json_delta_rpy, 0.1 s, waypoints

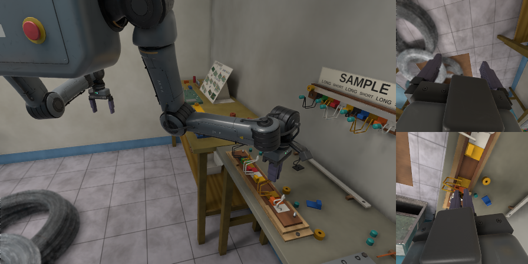R 92 -612 934, 3 -3 -100, 78 -62 4, 10. L 505 238 957, 0 0 -100, 0 -100 0, 94. Base. Camera -493 -440 1387, 88 13 -46, 15 -99 0

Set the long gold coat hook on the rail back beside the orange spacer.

{"right": {"position": {"x": -0.1, "y": -4.0, "z": -0.9}, "rotation": {"roll": 1.9, "pitch": 0.8, "yaw": 0.1}, "grip": 0.00}, "left": {"position": {"x": 0.0, "y": 0.2, "z": 0.4}}, "base": {"forward": 0.2, "left": -0.3, "turn_left": 0.0}}
